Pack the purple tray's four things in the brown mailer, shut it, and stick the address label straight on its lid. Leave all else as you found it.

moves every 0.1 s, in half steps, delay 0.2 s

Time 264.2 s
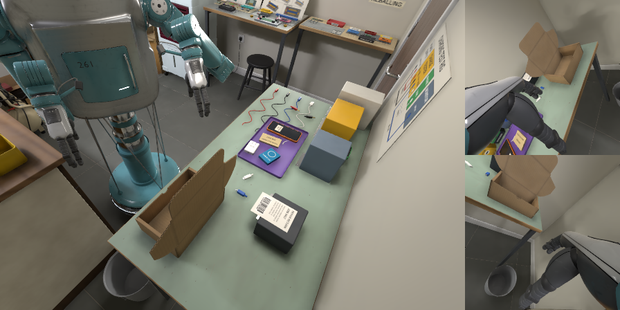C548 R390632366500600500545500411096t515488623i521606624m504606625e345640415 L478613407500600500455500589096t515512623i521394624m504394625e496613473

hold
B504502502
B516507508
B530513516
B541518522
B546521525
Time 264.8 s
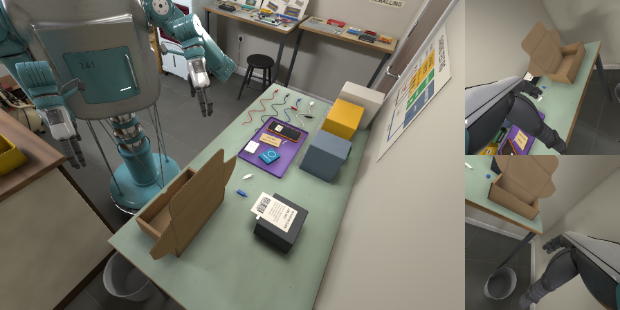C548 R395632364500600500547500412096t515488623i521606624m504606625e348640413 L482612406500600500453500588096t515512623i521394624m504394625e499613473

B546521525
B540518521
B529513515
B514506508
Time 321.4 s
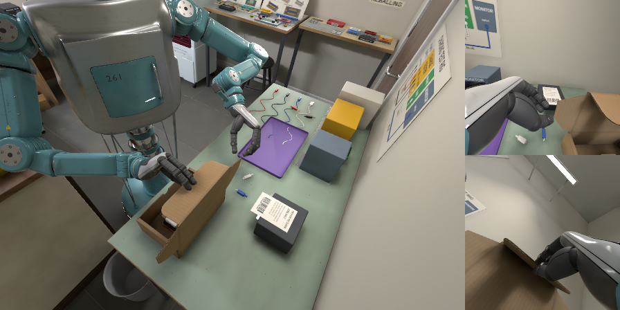C548 R483612324584516447513401491000t515540624i521552625m502554625e367623351 L515619361477565427405500531016t515469624i521438626m504438625e529600470

R506532495502500503500
hold
hold
hold
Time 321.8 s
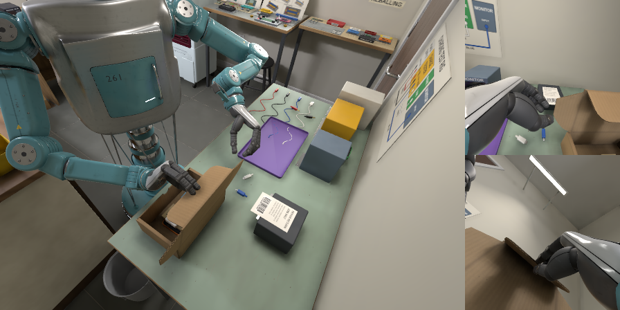C548 R485615323585504447504400498000t516541624i520555627m503557626e374623353 L515619361477565427405500531016t515469624i521438626m504438625e529600470

R496510498513500520500t502520491i499483493m502490496
R490494503521500529500t500505498i500496499m500498499
R482482507522500531500t500499500i500501500m500501500
R482474507519500531500t500499500i501501500m499502500
R487464503517500528500t500498500i500501500m500502500
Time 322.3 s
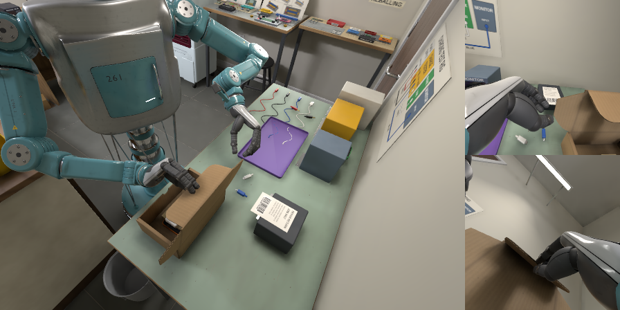C548 R484613324584515447512401492001t516540624i520556627m504557626e369623352 L515620361477565427405500531016t515469624i521438626m504438625e529600470

R491458502516500523500t500498500i500502500m500503500
R491456505515500522500t500493500i499508499m500506500
R487458510512500521500i500508498m501504499
R474462516510500515500i501504499m501502499
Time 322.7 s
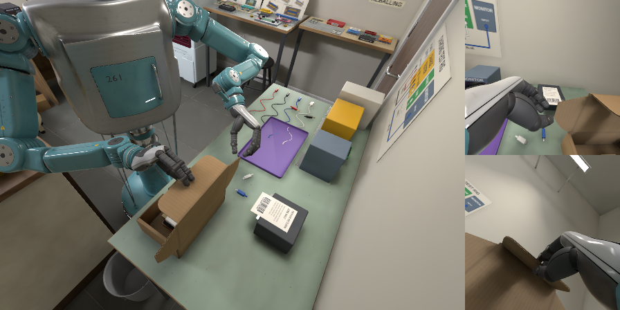C548 R481607325579537451531407480006t516538624i520558627m503560626e363622350 L515619360477565427405500531016t515469624i521438626m504438625e529600470

R461466518509500511500t500497500i501500499
R458474498515498509500m500499500e464460470
R459486471525498508500i500498500m500499500e457450468
R459498438537496511500
